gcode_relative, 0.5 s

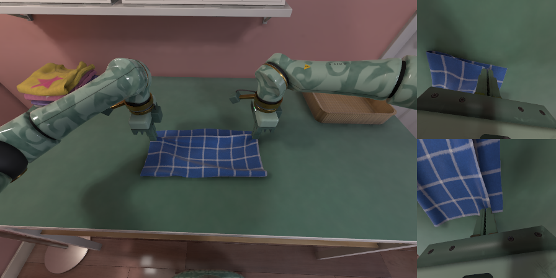R 535 -152 33, 0 0 -100, 100 0 0, 1. L 528 177 32, 0 0 -100, 100 0 0, 2. Base. Head 0 52. Camera 179 0 459, 62 0 -78, 0 -100 0

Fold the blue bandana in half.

T1 G91 G1 X4.0 Y-0.3 Z-12.1 A0.0 B0.1 C-0.5 S0.0
T2 G91 G1 X5.1 Y-0.2 Z-11.2 A0.0 B-0.2 C0.3 S0.0
